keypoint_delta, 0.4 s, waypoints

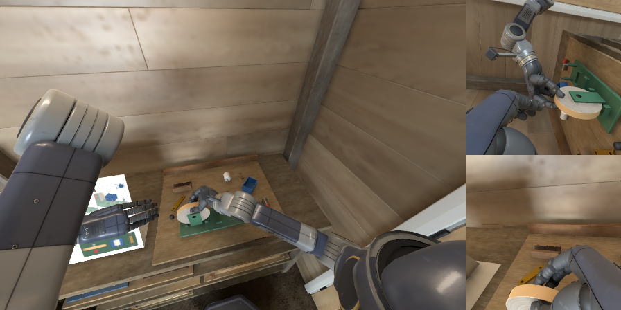R -150 529 308, -69 71 -14, -20 0 98, 13, tips 15 33 124, 24 61 125, 6 62 125, -10 42 56, -22 41 51. L -295 459 231, 9 71 70, -98 19 -6, 96, tips 15 12 123, 21 -106 124, 4 -106 125, -13 -107 122, -28 -104 102. Base. Camera 1514, 0 66 75, 100 0 0

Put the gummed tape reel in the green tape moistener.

R500499500502501491498501510t500494500i500505500m500505500r500500501l500500500 L500500500 B500500500
